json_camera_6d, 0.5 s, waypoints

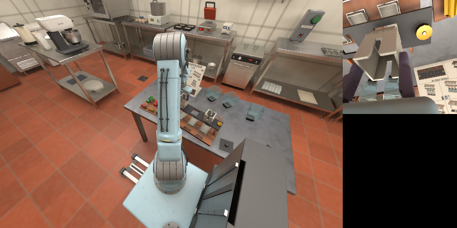R 66 -134 829, 0 65 76, -78 -48 41, 57. Base. Camera 778, 0 -65 -76
{"arm": {"position": [0.066, -0.134, 0.829], "rotation": [-0.627, 0.595, -0.503, -0.779, -0.477, 0.407], "gripper": 0.057}, "base": [0.000, 0.000, 0.000]}

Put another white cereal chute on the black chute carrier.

{"arm": {"position": [0.066, -0.123, 0.839], "rotation": [-0.626, 0.616, -0.478, -0.780, -0.476, 0.407], "gripper": 0.048}, "base": [0.000, 0.000, 0.000]}
